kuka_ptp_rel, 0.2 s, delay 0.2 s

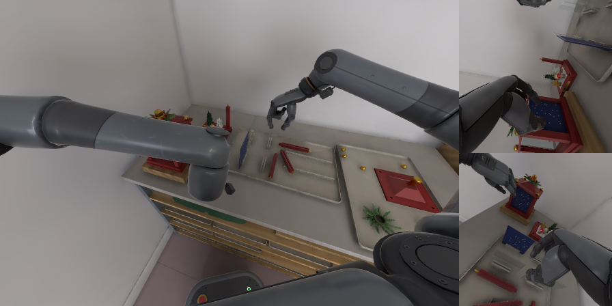R joints 54 87 -41 106 117 -68 -23, 551 -273 180, -10 4 -99, 56 83 -3, 13, tips 17 26 124, 25 67 125, 6 44 75, -13 40 67. L joints 99 45 -85 127 -148 102 -114, 497 33 163, 56 50 -66, -82 45 -35, 17, tips 17 -23 124, 25 -69 125, 6 -44 75, -13 -40 67. Torso joints 541. Base. Camera 129 -15 516, 68 -13 -72, -18 -98 0

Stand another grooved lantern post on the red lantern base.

R: PTP_REL {A1 -4.40, A2 0.37, A3 -0.74, A4 -2.14, A5 4.18, A6 -3.05, A7 -6.83}
R: GRIP(13.6)
L: GRIP(16.6)
